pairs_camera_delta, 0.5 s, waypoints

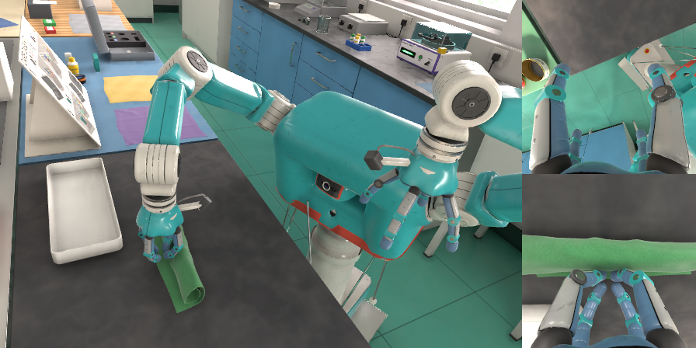R -202 157 751, -13 82 57, -35 50 -80, 15, tips 0 -14 123, 12 0 123, 0 14 123, -14 0 123. L 230 72 587, -12 82 56, -75 -45 49, 126, tips 0 73 123, 73 0 123, 0 -73 123, -73 0 123. Base. Camera 605, 12 -82 -57

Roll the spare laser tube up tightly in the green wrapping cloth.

R: position x=+2 y=-25 z=-20 rotation rx=-0.1 ry=+0.0 rz=-0.2 thumb thumb_x=+0 thumb_y=+0 thumb_z=+0 index index_x=+3 index_y=+0 index_z=+1 middle middle_x=+0 middle_y=+0 middle_z=+0 ring ring_x=+0 ring_y=+0 ring_z=+0 | L: position x=+0 y=+0 z=+0 rotation rx=+0.1 ry=+0.1 rz=-0.1 | base forward=+0 left=+0 turn_left=+0.0
